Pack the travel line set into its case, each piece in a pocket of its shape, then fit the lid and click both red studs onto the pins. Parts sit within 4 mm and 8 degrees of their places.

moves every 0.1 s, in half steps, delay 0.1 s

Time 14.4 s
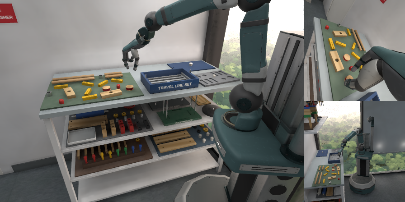C530 R476572464500600499415500553014t515526625i515567625m506544574e575497408

R568504597500526500500
R570506596500526500500
R575506593500524498500
R580504587502524498500
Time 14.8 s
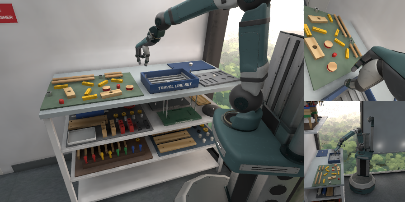C530 R489573484499600499427500568014t515526625i515567625m506544574e576497410

R585504584502524500500
R587504581502524500500
R590504575500524498500
R595504572500524498500
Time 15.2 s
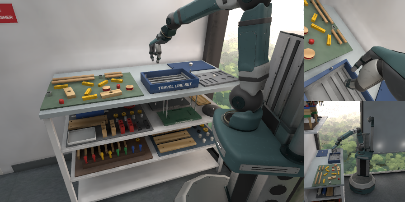C530 R506574501499600500440500580014t515526625i515567625m506544574e578497412

R598502566500526500500
R593502559500524500500
R560502537500514498500
R526502515
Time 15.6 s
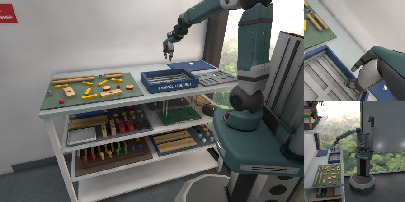C530 R524574514499600499455500589014t515526625i515567625m506544574e580497414

R509500504
hold
hold
hold
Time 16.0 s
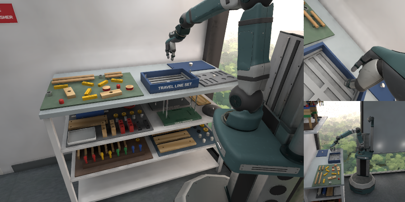C530 R526574515500600500456500590014t515526625i515567625m506544574e580497415

R541502520502510500500
R584504539502520500500
R602504545500524500500
R604504541500524500500
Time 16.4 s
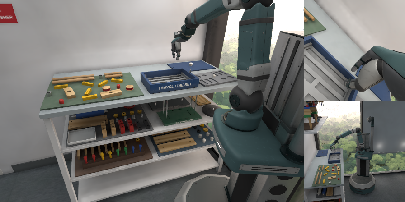C530 R537575520500600500465500594014t515526625i515567625m506544574e581497415

R607504537500524500500
R612504532500524500500
R613504526500524500500
R616504523500524500500
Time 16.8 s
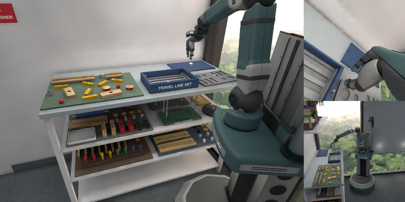C530 R560576527500600500483500598014t515526625i515567625m506544574e583497416

R617504517500524498500
R616504511500524498500
R615504506500524500500
R609504501500524500500
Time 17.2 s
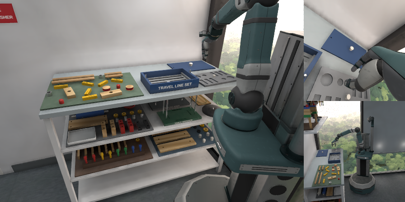C530 R583577531500600500501500600014t515526625i515567625m506544574e586497417

R592502498500518498500
R568502496500512498500
R539500497500508498500
R516500499
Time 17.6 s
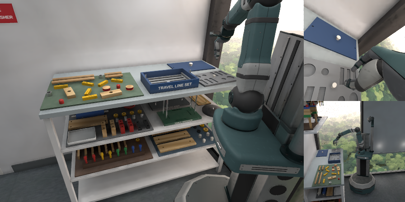C530 R600577530500600500513500599014t515526625i515567625m506544574e589497418

hold
hold
R502500500500500500500
hold
R500516500500496498500
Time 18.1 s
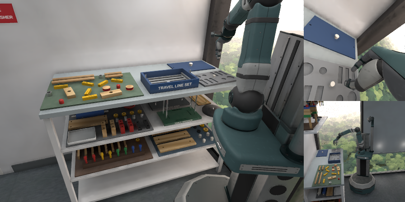C530 R601577530500600500514500599014t515526625i515567625m506544574e589497418

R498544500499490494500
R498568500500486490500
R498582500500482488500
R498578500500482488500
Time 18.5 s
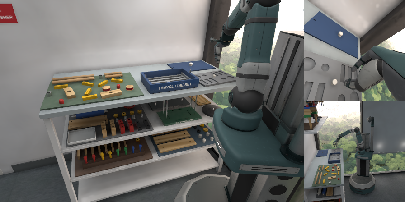C530 R601586530504600500508500600014t515526625i515567625m506544574e589498421

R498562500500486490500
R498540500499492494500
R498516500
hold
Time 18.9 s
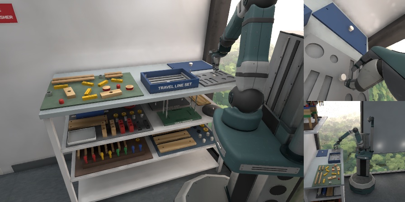C530 R601599530512599501497500600014t515526625i515567625m506544574e590500427

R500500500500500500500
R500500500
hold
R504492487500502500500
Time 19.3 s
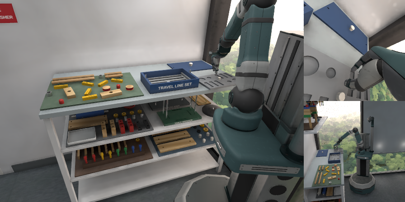C530 R601600530512599500497500600014t515526625i515567625m506544574e590500428

R517482464500506500500
R523488451500506500500
R520506455500506500500
R515516470
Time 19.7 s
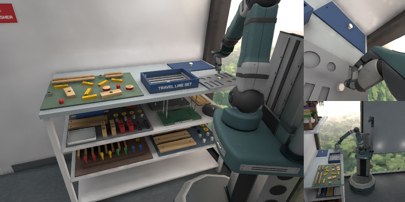C530 R604598524512599500500500600014t515526625i515567625m506544574e590498421

R508510487500502500500
hold
hold
R502516498498498498500
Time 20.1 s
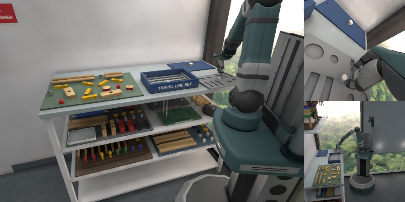C530 R605600520512599500502499600014t515526625i515567625m506544574e590498419

R502534498499496496500
R500536500
R500528500500498498500
R500516500
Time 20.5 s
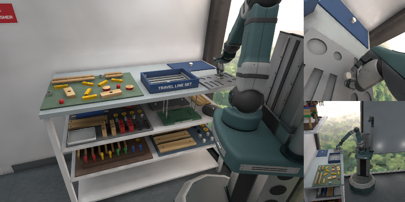C530 R606605520513599500500500600014t515526625i515567625m506544574e590499422

hold
hold
Rt500506500i500495500
hold
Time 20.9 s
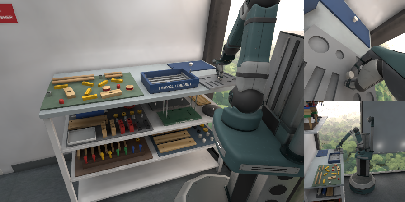C530 R606607520514599500499500600014t515526625i515567625m506544574e591499424

Rt500506500i500495500
Rt500505500i500495500
Rt500501500i500498500
Rt501510497i502490497m500500499
Rt502520492i503481492m500500497
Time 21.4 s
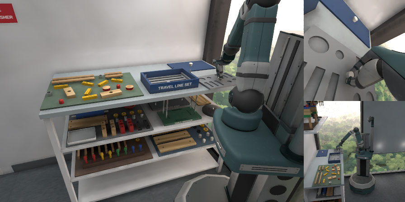C530 R606607520514599500499500600004t515533625i516561626m506544574e591499424

Rt503526489i505475489
Rm500500497
Rt503525490m500500497
Rm500500497
Rm500500497
hold
R500498500m500500497
R500486500
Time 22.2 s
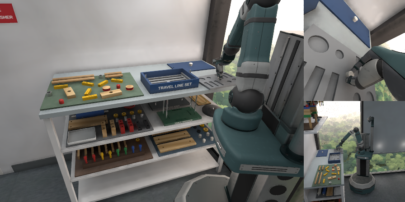C530 R606607520514599500499500600003t515534624i515560625m507544568e591499424

R500470500m500500497
R498444500
R498422500m500501497
R500412500
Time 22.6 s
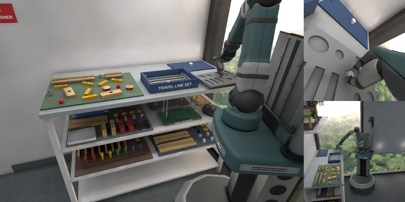C530 R606601520514599500499500600003t515534624i516560625m507544565e590498420

R500416500
R500436500
R500460498
R500482498
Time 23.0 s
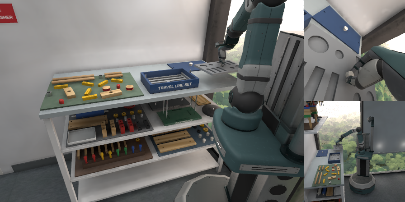C530 R606584520514599500499500600004t515534624i516560625m507545563e588496411

hold
hold
hold
B503500504
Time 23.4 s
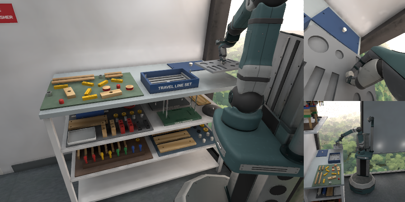C530 R606582520514599500499500600004t515534624i516560625m507545563e588496410

B512500516
B524501532
R494498501 B536502548
B545502558
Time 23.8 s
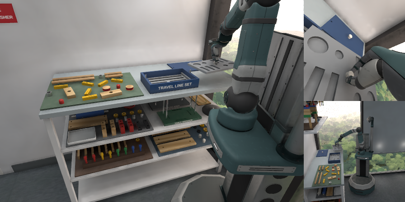C530 R590582520514599501492500600004t515534624i516560625m507545563e583496410

R498498499 B550503564
B551503567
B550503565
B544502557
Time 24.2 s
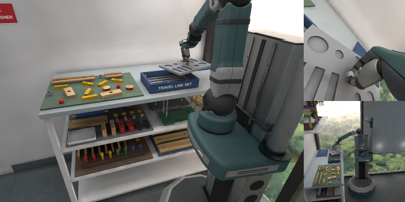C530 R545582515513599504473500596004t515534624i516560625m507545563e560496406

B536502547
R503498499500500500500 B525501532
B512501515
R503498502 B508500503
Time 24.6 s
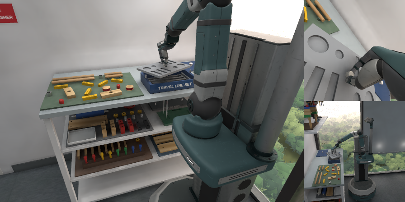C530 R517582507513599505461500592004t516534624i516560625m507545563e543496400

B517500500
B533500499
B546500499
B554500499
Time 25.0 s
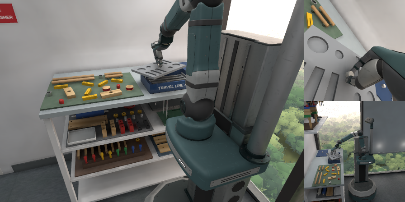C530 R508582505513599505461500592004t516534624i516560625m507545563e536496397

B555500499
B552500499
B543500499
B530500500
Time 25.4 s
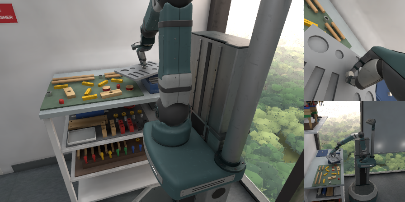C530 R486582497513599505461500592004t516534624i516560625m507545563e514496390

B514500500
hold
hold
hold
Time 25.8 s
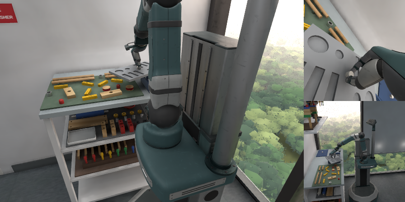C530 R481582496513599505461500592004t516534624i516560625m507545563e506496388

hold
hold
hold
R501498506
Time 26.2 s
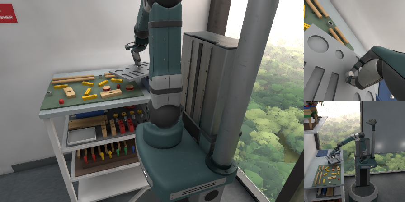C530 R481582496513599505461500592004t516534624i516560625m507545563e506496388

R505498515500502500500
R509498527500504500500
R512500541500504500500
R518500557500506500500
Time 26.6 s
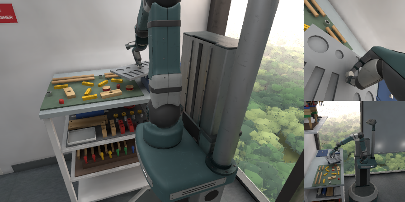C530 R482582500513599505463500593004t516534624i516560625m507545563e506497391

R523500572500508500500
R528498587500508500500
R532498599502508501500
R534498602502510501500
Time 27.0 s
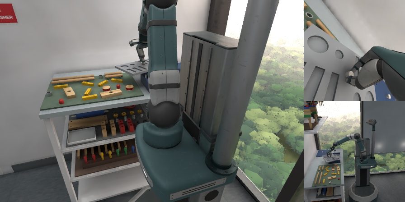C530 R487582517513599504468501595004t516534624i516560625m507545563e504500404

R536498604502508501500
R536498604503508499500
R536498604503506499500
R532502603501506498500
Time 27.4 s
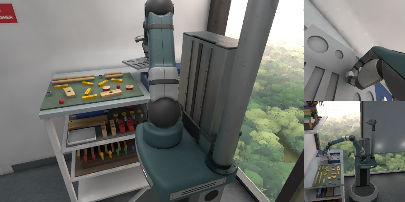C530 R494582540513599503475501597004t516534624i516560625m507545563e504508423

R531512600500506500500
R527538581502506501500
R518564557
R509576530
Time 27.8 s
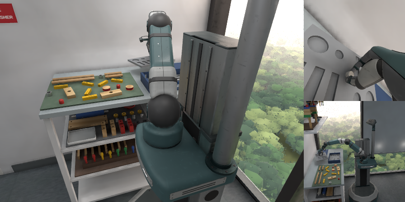C530 R500588559513599502479501598004t515534624i516560625m507545563e506523441

R504576509503500499500
R501562498
R499548497
R500532500
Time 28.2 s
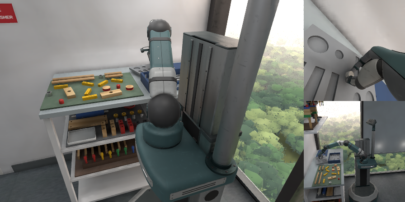C530 R501603562514599503479500598004t516534624i516560625m507545563e506529447

R500518500
hold
R499500497
hold
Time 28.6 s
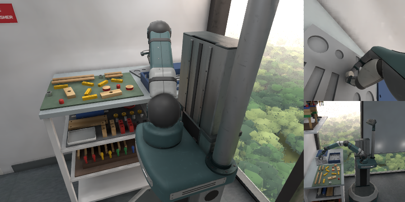C530 R501607562514599503479500598004t516534624i516560625m507545563e506531448

hold
R500498500499502502500
R500496500
R500494500500506504500
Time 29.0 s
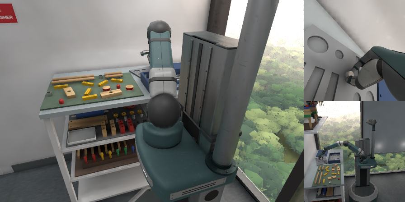C530 R501607562513599503480500598004t515534624i516560625m507545563e506531448

R502494501498510506500
R503496499499512509500
R503498499498516511500
R503496499499520513500
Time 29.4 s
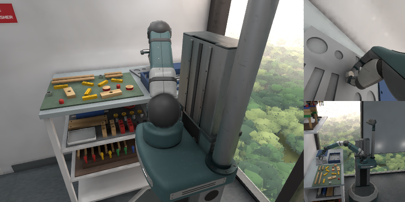C530 R501607562508600501487500599004t515534624i516560625m507545563e506531448

R502498501499522516500
R503498499499522516500
R503498499500522514500
R503498499502520515500
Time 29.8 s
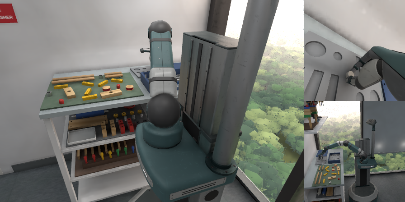C530 R501607562496600500503500600004t515534624i516560625m507545563e507531448

R503498499501518513500
R503500499501514510500
R503502499502510508500
R501502498501508506500
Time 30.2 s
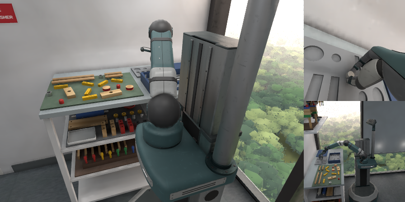C530 R501607562488599502516500599003t514534624i516560625m507545563e507530447

hold
hold
hold
R498500499t503513496i502487496
Rt499500500i500499500
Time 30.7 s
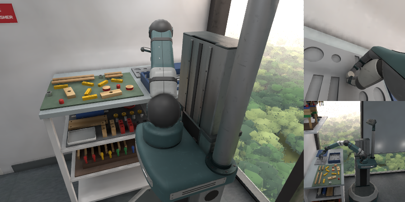C530 R501607562486599502518500598004t514534624i516560625m507545563e508529447

Rt500498500i500502500
Rt500496500i500504500
Rt501494500i500505500m500500502
Ri499505500m500497504
Rt501497500i499502500m500498507
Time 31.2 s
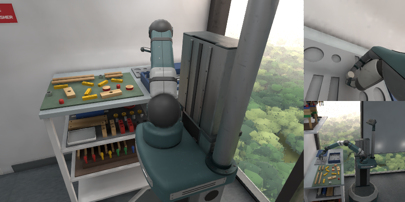C530 R501607562486599502518500598010t514530624i516565626m507545563e508529447

Rm500499507
R500488500
R500464500501498498500
R498450499500490493500m499500502
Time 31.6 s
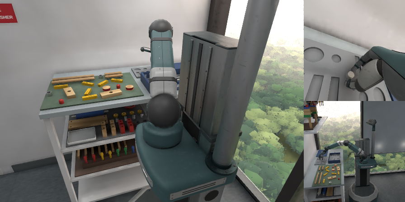C530 R501606562486599502518500598013t515527624i515567626m507543571e508529447

R497450501499482487500m499500502
R496456502498478485500m500500502
R497460501499476483500m500501502
R497470501499482487500
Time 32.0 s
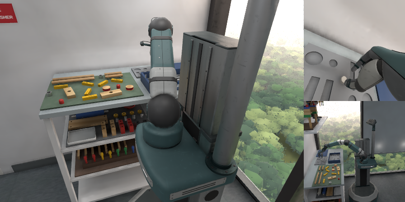C530 R501596562494600501507500600013t515527624i515567626m506543573e507528445

R497486501499492494500
hold
hold
hold
B503500499
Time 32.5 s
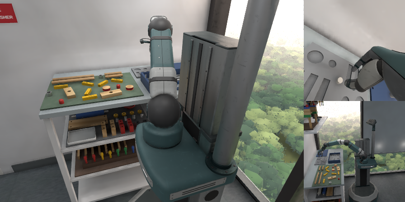C530 R501592562500600500499500600014t515527624i515567626m506544574e507528445

B511500499
B523500499
B535500500
B545500499
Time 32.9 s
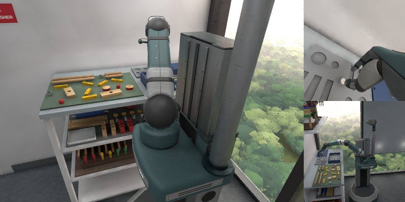C530 R497592560499600500499500600014t515527624i515567626m506544574e502528444

B553500499
B559500499
B563500499
B564500499
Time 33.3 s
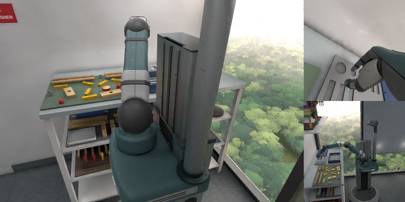C530 R475592554500600500499500600014t515527624i515567626m506544574e481528437

B563500499
B559500499
B553500499
B545500499
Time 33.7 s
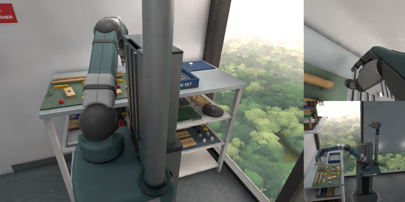C530 R450592545500600500499500600014t515527624i515567626m506544574e455528429

B535500499
B523500499
B511500500
hold
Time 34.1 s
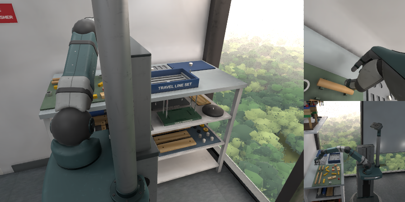C530 R435592541500600500500500600014t515527624i515567626m506544574e440528424

hold
hold
hold
R469502481500496500500
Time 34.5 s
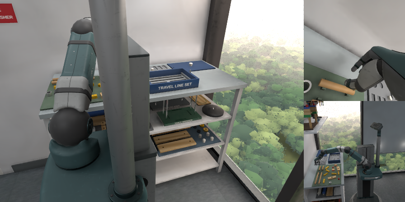C530 R435592541500600500500500600014t515527624i515567626m506544574e439528424

R440504460500492500500
R420506447500488500500
R411508442499486502500
R408508440499486502500
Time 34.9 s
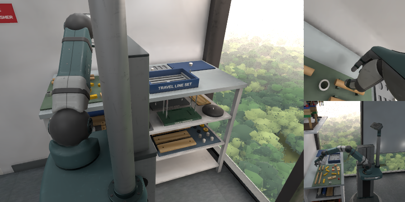C530 R424593533499600500494500600014t515527624i515567626m506544574e436522419

R406506439499486502500
R405506441499484502500
R405508441499484502500
R407510442499484502500
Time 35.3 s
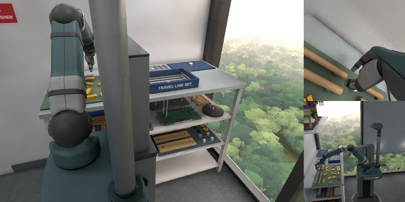C530 R404595520499600500482500598014t515527624i515567626m506544574e430515410

R410510444499484502500
R429514455499488502500
R449516468499492502500
R471510482
